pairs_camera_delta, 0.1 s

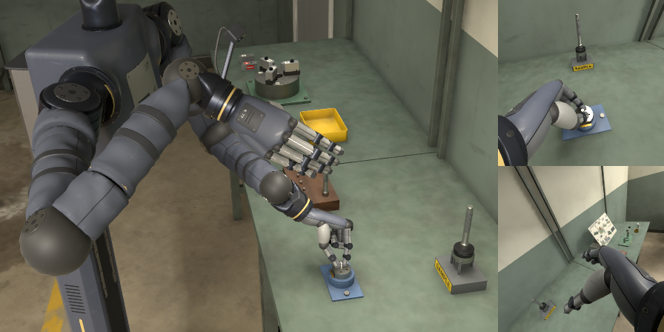R 104 -44 1042, 75 29 59, 46 42 -79, 96, tips 15 -12 123, 21 106 124, 4 106 125, -13 107 122, -28 104 102. L 207 215 1466, 23 97 3, -96 23 -18, 0, tips 15 -37 124, 17 -54 125, 7 -45 63, -10 -43 56, -22 -42 51. Base. Camera 1023, -5 -85 -53

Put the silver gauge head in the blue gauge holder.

R: position x=+1 y=+0 z=+0 | L: position x=+1 y=+3 z=+1 rotation rx=+0.1 ry=-0.1 rz=+0.1 thumb thumb_x=+2 thumb_y=-11 thumb_z=-4 index index_x=+2 index_y=+11 index_z=-4 middle middle_x=+0 middle_y=+0 middle_z=+0 ring ring_x=+0 ring_y=+0 ring_z=+0 little little_x=+0 little_y=+0 little_z=+0
